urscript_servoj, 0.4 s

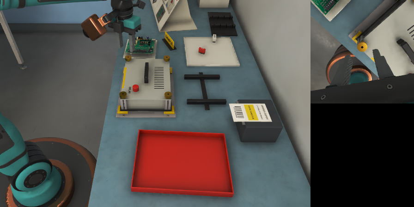R joints -50 -10 113 0 77 163, 378 371 124, 0 0 -100, 92 -40 0, 42. Camera 582 -466 671, -8 70 -70, 99 11 0
servoj([-0.8656, -0.1727, 1.9732, -0.0056, 1.3402, 2.8469])
rq_move(158)

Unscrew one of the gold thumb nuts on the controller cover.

servoj([-0.8649, -0.1580, 2.0224, -0.0055, 1.2766, 2.8464])
